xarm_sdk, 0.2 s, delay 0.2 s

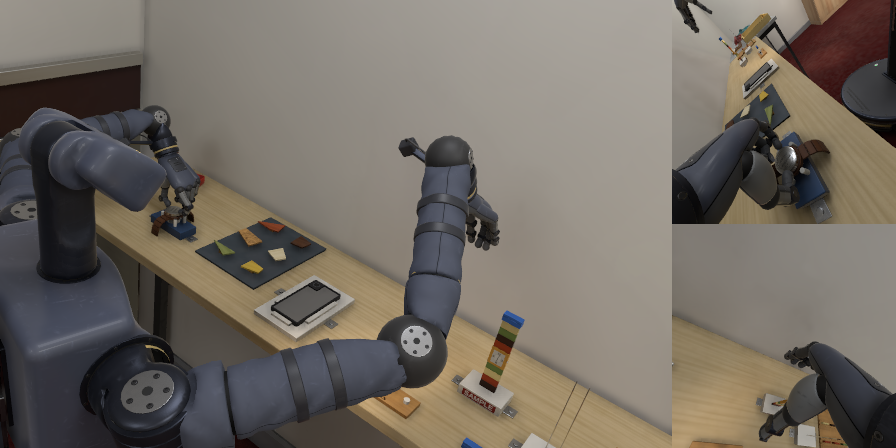R 666 -172 284, 0 0 -100, 100 0 0, 96, tips 15 -12 123, 21 106 124, 4 106 125, -13 107 122, -28 104 102. L 469 487 44, 1 0 -100, -19 98 0, 20, tips 17 -22 106, 17 -71 106, 6 -43 69, -10 -41 61, -22 -40 55. Camera -199 -741 855, 61 62 -49, 76 -62 16
right.set_servo_cartesian([665.8, -171.8, 284.4, -180.0, 0.0, 90.0])
right.set_gripper_position(850)
right.move_thumb(15.0, -12.0, 123.1)
right.move_index(21.1, 105.6, 124.2)
right.move_middle(3.9, 106.3, 125.3)
right.move_ring(-12.5, 106.7, 121.6)
right.move_little(-28.1, 104.4, 102.2)
left.set_servo_cartesian([469.0, 487.1, 44.4, -179.8, 0.5, -169.0])
left.set_gripper_position(180)
left.move_thumb(16.9, -21.9, 106.4)
left.move_index(16.9, -71.3, 106.5)
left.move_middle(6.4, -43.4, 68.6)
left.move_ring(-10.2, -41.1, 60.6)
left.move_little(-21.8, -39.7, 55.1)

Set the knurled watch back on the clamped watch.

right.set_servo_cartesian([666.2, -171.0, 284.7, -179.9, 0.0, 90.0])
left.set_servo_cartesian([468.0, 485.7, 40.2, -180.0, -0.3, -193.7])
left.set_gripper_position(170)
left.move_thumb(16.1, -21.8, 106.5)
left.move_index(16.9, -71.1, 107.5)
left.move_middle(6.5, -43.3, 68.8)
left.move_ring(-10.3, -41.1, 60.6)
left.move_little(-21.4, -39.7, 55.2)
